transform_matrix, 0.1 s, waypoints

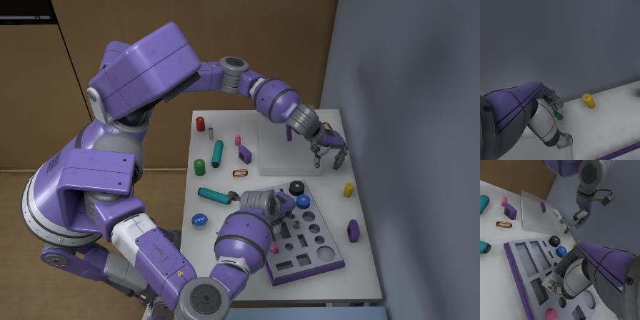R 454 -74 109, -1 0 -100, 66 75 0, 12, tips 15 31 124, 24 59 125, 6 57 125, -10 43 56. L 634 143 104, -1 -1 -100, -94 -34 1, 57, tips 15 -11 125, 24 -83 126, 6 -83 125, -10 -40 66. Base. Camera 351 -761 1141, 1 66 -75, 100 -1 0
right matrix: -0.750 0.661 -0.005 0.454 0.661 0.751 0.003 -0.074 0.006 -0.001 -1.000 0.109; gripper: 0.012; thumb: 0.015 0.031 0.124; index: 0.024 0.059 0.125; middle: 0.006 0.057 0.125; ring: -0.010 0.043 0.056
left matrix: 0.339 -0.941 -0.007 0.634 -0.941 -0.339 -0.010 0.143 0.007 0.010 -1.000 0.104; gripper: 0.057; thumb: 0.015 -0.011 0.125; index: 0.024 -0.083 0.126; middle: 0.006 -0.083 0.125; ring: -0.010 -0.040 0.066
base: 0.000 0.000 0.000

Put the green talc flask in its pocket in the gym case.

right matrix: -0.631 0.776 -0.006 0.474 0.776 0.631 -0.004 -0.080 0.000 -0.007 -1.000 0.107; gripper: 0.000; thumb: 0.016 0.043 0.120; index: 0.023 0.053 0.123; middle: 0.005 0.051 0.122; ring: -0.010 0.042 0.056
left matrix: 0.482 -0.876 -0.006 0.651 -0.876 -0.482 -0.003 0.167 -0.001 0.006 -1.000 0.104; gripper: 0.058; thumb: 0.015 -0.010 0.125; middle: 0.006 -0.083 0.126; ring: -0.010 -0.040 0.065
base: 0.000 0.001 0.000
